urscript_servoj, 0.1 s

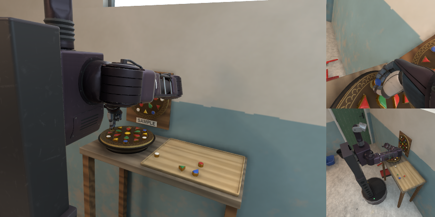R joints 84 10 -104 106 42 -70 85, 455 116 72, 0 0 -100, 91 41 0, 15, tips 13 26 104, 20 53 105, 5 52 104, -8 36 47, -18 35 43. Torso joints 680. Base. Camera -351 -411 422, 92 31 -25, 33 -94 7
servoj([1.4653, 0.1822, -1.8127, 1.8529, 0.7307, -1.2202, 1.4762])
rq_move(209)
set_thumb([0.013, 0.026, 0.104])
set_index([0.020, 0.053, 0.105])
set_middle([0.005, 0.052, 0.104])
set_ring([-0.008, 0.036, 0.047])
set_little([-0.018, 0.035, 0.043])
set_torso([0.680])
set_base([0.000, 0.000, 0.0000])

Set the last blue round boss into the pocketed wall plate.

servoj([1.4615, 0.1846, -1.8148, 1.8551, 0.7231, -1.2189, 1.4785])
rq_move(255)
set_thumb([0.014, 0.037, 0.101])
set_index([0.019, 0.047, 0.103])
set_middle([0.005, 0.047, 0.103])
set_ring([-0.008, 0.035, 0.047])
